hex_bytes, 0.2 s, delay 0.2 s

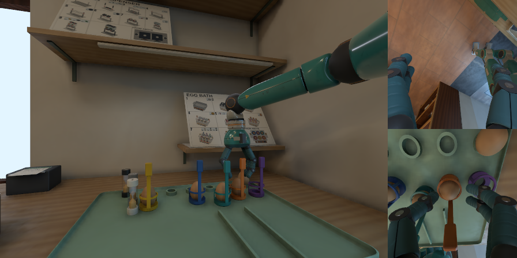R 149 148 542, 2 100 -5, 97 -1 24, 45, tips 0 -32 145, 12 30 146, -12 31 146. L -429 -12 -330, 0 100 0, 70 0 72, 126, tips 0 75 145, 12 -74 147, -12 -74 147. Base. Head -46 0. Camera 230, 0 0 100, 100 0 0

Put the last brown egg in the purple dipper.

97593F77E8008008009F4800800800800800800800800800800800800800800800000800800800800800800800800800800800800800800
